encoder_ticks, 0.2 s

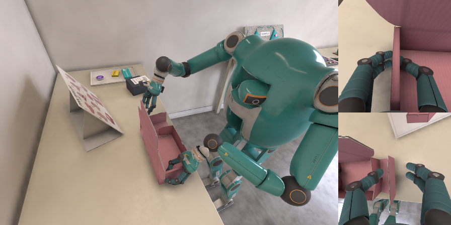R joints 37 41 -16 113 46 -97 133, 500 -224 135, 42 15 -89, -1 -98 -18, 50, tips 0 -34 146, 12 33 147, -12 33 147. L joints 32 28 -44 108 -3 -76 148, 514 109 29, 75 -2 -66, -2 -100 1, 5, tips 0 11 144, 12 -11 146, -12 -11 145. Torso joints 484. Base. Camera 677 429 699, -32 -68 -66, -92 38 4
2474,2516,1870,3339,2569,949,3564,50,0,-34,146,12,33,147,-12,33,147,2413,2364,1546,3282,2018,1189,3734,5,0,11,144,12,-11,146,-12,-11,145,484,0,0,2048

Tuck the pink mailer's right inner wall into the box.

2389,2526,1948,3296,2635,1060,3487,50,0,-34,146,12,33,147,-12,33,147,2403,2358,1534,3267,1971,1215,3753,0,0,5,141,12,-3,143,-12,-7,144,483,0,0,2048
